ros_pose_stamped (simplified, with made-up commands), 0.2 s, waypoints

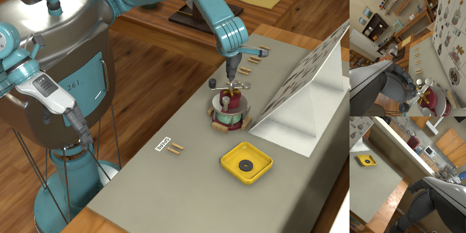R 433 -306 316, 0 0 -100, 100 0 0, 96, tips 15 -12 123, 21 106 124, 4 106 125. L 562 200 188, -1 0 -100, 48 -88 -1, 17, tips 15 -31 125, 24 -63 125, 6 -63 126. Base. Camera 993 -702 944, -42 60 -68, 83 55 -3
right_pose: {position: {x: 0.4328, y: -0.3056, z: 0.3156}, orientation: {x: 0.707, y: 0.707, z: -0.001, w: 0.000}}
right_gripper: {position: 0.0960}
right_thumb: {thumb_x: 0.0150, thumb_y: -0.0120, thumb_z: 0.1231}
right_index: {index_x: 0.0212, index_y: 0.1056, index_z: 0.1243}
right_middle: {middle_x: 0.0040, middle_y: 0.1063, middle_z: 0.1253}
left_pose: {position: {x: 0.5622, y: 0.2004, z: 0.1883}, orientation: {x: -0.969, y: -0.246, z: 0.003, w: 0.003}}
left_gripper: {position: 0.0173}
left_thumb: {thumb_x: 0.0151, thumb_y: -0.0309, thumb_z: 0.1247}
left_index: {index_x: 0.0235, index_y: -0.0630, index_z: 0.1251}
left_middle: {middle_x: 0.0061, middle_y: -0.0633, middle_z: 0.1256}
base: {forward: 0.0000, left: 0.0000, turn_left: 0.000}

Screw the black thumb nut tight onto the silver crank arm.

right_pose: {position: {x: 0.4328, y: -0.3053, z: 0.3156}, orientation: {x: 0.707, y: 0.707, z: 0.000, w: 0.000}}
left_pose: {position: {x: 0.5668, y: 0.1943, z: 0.1842}, orientation: {x: -0.955, y: -0.297, z: 0.001, w: -0.002}}
left_gripper: {position: 0.0024}
left_thumb: {thumb_x: 0.0161, thumb_y: -0.0451, thumb_z: 0.1203}
left_index: {index_x: 0.0225, index_y: -0.0569, index_z: 0.1233}
left_middle: {middle_x: 0.0064, middle_y: -0.0560, middle_z: 0.1227}
base: {forward: 0.0000, left: 0.0002, turn_left: 0.000}
